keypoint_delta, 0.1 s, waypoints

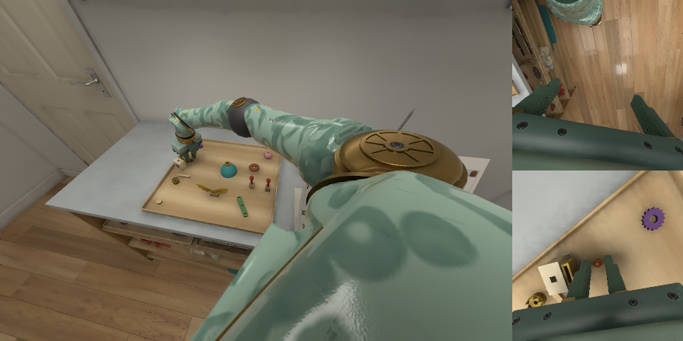R -289 526 548, -17 98 13, 58 0 81, 23. L -383 225 -133, 0 100 0, -57 0 -82, 110. Base. Head -55 48. Camera 551, 0 74 67, 100 0 0

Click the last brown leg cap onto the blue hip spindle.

R499506500504499503499499496 L501500500499500500499499500 B500500500 E501500
